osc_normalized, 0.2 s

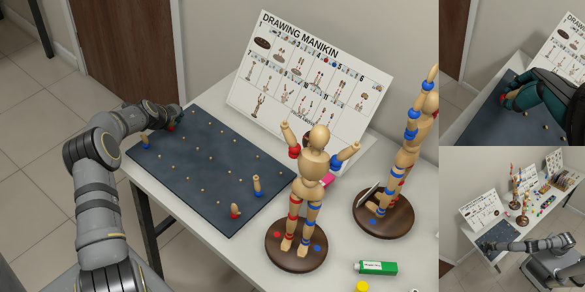R 531 438 835, 10 25 -96, 99 0 10, 12, tips 13 24 104, 20 48 105, 5 50 105. Base. Camera -60 -376 1885, 45 47 -76, 71 -70 -1

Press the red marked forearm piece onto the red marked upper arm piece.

[0.000, 0.000, 0.000, 0.000, 0.000, 0.000, 0.74, 0.000, 0.000, 0.000, 0.000, -0.018, 0.001, 0.000, 0.023, 0.002, 0.000, 0.000, 0.000]
